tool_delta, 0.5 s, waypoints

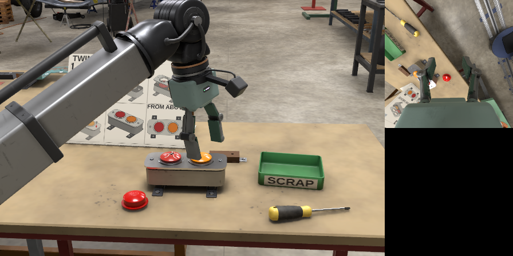R 18 341 720, 17 99 1, -61 11 -78, 60. Camera 604, -1 39 92, 100 2 0

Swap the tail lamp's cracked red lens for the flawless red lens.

R522384626528539446499
